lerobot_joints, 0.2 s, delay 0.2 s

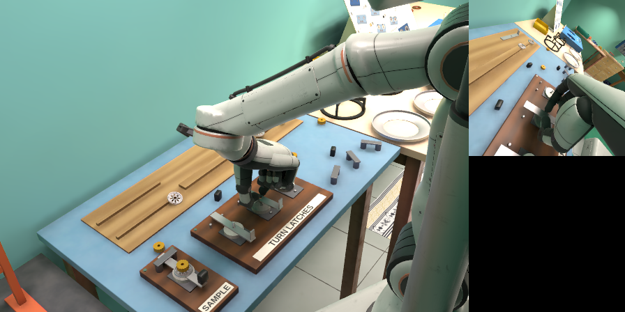R joints -36 -4 128 -62 84 97, 436 105 47, 0 0 -100, 38 -93 0, 2, tips 24 49 155, 26 81 157, 9 64 89, -15 61 79, -31 59 72. Torso joints 359. Base. Camera -288 490 736, 75 -34 -57, -44 -90 -4
{"j1.pos": -35.7, "j2.pos": -4.0, "j3.pos": 128.0, "j4.pos": -62.5, "j5.pos": 83.7, "j6.pos": 97.1, "grip.pos": 2, "thumb_x.pos": 24.0, "thumb_y.pos": 48.6, "thumb_z.pos": 154.7, "index_x.pos": 25.9, "index_y.pos": 80.8, "index_z.pos": 156.9, "middle_x.pos": 9.4, "middle_y.pos": 63.7, "middle_z.pos": 89.5, "ring_x.pos": -14.7, "ring_y.pos": 60.9, "ring_z.pos": 79.3, "little_x.pos": -31.2, "little_y.pos": 59.4, "little_z.pos": 71.8, "t1.pos": 359.1, "forward.pos": 0.0, "left.pos": 0.0, "turn_left.pos": 0.0}

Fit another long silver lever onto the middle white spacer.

{"j1.pos": -35.7, "j2.pos": -3.7, "j3.pos": 128.3, "j4.pos": -62.4, "j5.pos": 83.2, "j6.pos": 97.7, "grip.pos": 0, "thumb_x.pos": 25.3, "thumb_y.pos": 59.5, "thumb_z.pos": 149.7, "index_x.pos": 27.7, "index_y.pos": 70.8, "index_z.pos": 151.8, "middle_x.pos": 9.4, "middle_y.pos": 63.8, "middle_z.pos": 89.5, "ring_x.pos": -15.0, "ring_y.pos": 61.4, "ring_z.pos": 79.0, "little_x.pos": -30.5, "little_y.pos": 59.3, "little_z.pos": 71.7, "t1.pos": 359.1, "forward.pos": 0.0, "left.pos": 0.0, "turn_left.pos": 0.0}
